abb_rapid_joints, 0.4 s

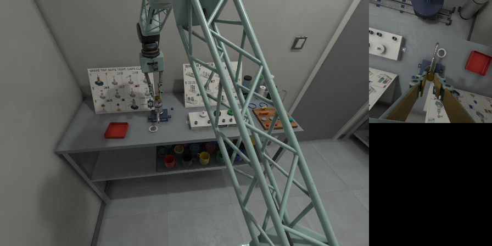R joints -18 46 78 0 56 -169, 897 283 188, 0 0 -100, -12 99 0, 25. Torso joints 143. Camera 62 201 737, 72 -8 -69, -10 -99 0
MoveAbsJ [-18.0,45.8,78.1,0.1,56.2,-168.9], vmax, fine, tool0;
g_MoveTo 25.3;
Set_torso [142.9];

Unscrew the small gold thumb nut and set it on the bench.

MoveAbsJ [-18.0,45.8,78.0,0.1,56.4,-168.9], vmax, fine, tool0;
g_MoveTo 40.3;
